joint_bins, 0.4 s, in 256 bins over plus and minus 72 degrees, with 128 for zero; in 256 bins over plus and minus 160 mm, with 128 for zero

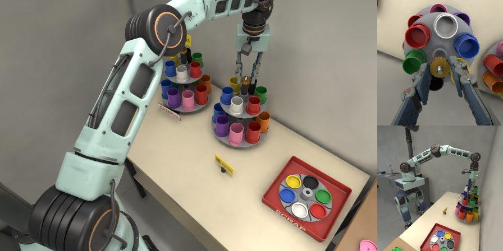R joints -34 60 -34 51 30 76 138, 653 226 287, -1 0 -100, -75 66 0, 33. Torso joints 445. Base. Camera 114 -249 905, 33 53 -78, 81 -58 -6

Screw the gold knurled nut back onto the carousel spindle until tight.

127 128 127 129 128 127 133 83 128 128 128 128
